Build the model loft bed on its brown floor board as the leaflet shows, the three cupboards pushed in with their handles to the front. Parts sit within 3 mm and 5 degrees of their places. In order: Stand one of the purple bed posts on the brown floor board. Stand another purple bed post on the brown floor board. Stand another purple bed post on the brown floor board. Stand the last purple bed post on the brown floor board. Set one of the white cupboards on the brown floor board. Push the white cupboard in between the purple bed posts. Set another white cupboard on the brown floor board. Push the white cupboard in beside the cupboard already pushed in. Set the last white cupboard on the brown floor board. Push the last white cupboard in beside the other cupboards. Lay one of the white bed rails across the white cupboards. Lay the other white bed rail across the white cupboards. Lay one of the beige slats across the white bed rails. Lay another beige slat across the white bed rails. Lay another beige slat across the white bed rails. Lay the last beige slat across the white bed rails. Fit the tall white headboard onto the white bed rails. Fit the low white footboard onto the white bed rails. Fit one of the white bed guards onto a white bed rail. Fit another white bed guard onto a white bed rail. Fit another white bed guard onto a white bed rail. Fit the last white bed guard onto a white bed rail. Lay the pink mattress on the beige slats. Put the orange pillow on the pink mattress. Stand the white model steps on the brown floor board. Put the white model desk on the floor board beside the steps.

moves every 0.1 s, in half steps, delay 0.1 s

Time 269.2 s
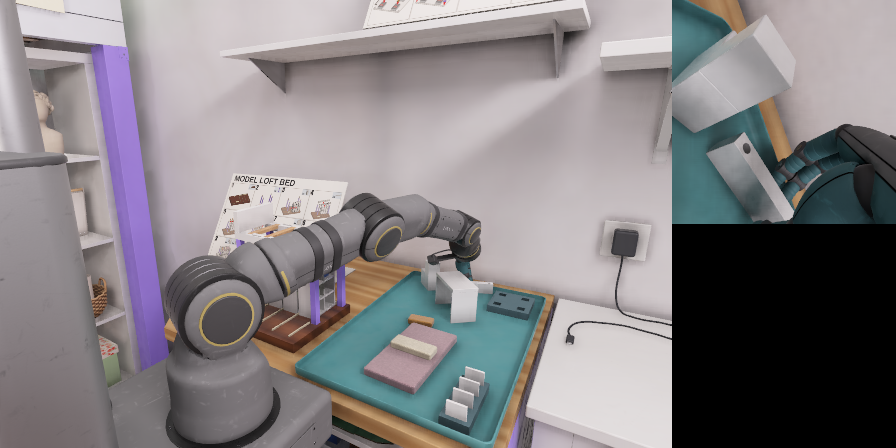C515 R582601490527596502521492597025t513520604i520558606m506557605e513540409

Rt500505500i500494500m500495500
Rt500505500i500494500m500495500
Rt500504500i500493500m500495500
Rt500504500i500493500m500495500
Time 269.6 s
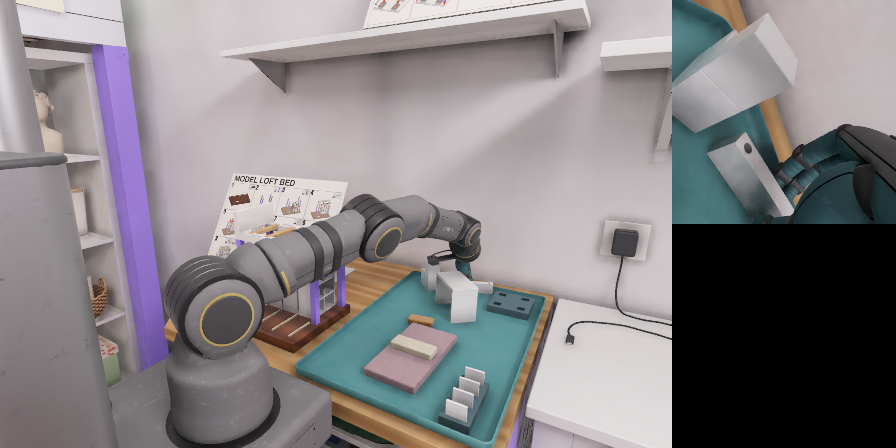C515 R582601491527596502521492597015t513525604i520552606m506553605e513541409

Rt500504500i500493499m500495500
Rt500499500i500498499m500495500
Rt500503499i499497499m500499499
Rt500505498i499497499
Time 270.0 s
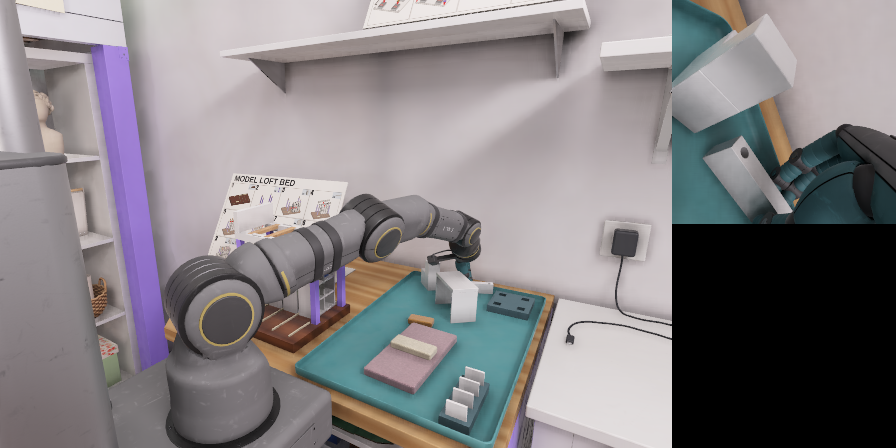C515 R582601491527596502521492597011t513525605i520548606m506548606e513541409

Rt500507498i499496499m500500499
Rt500505499i500497499
Rt501505499m499498499
hold
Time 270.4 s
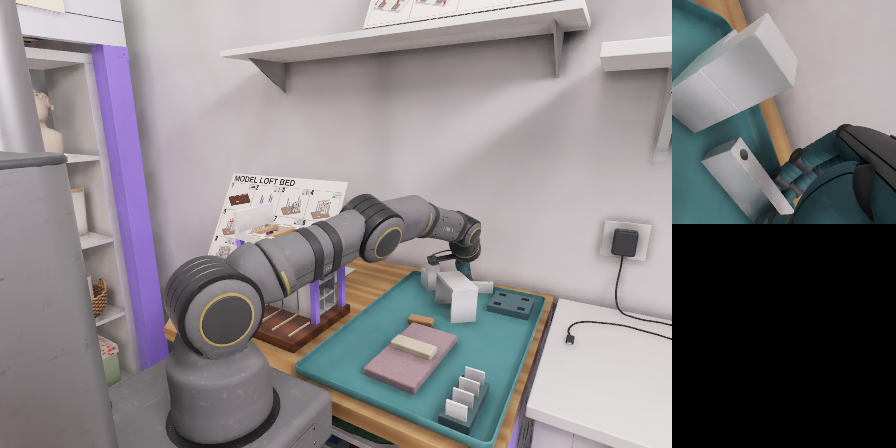C515 R582601491527596502521492597010t512526604i521547606m506549605e513541409

hold
R500498500
R500496500
R500494500
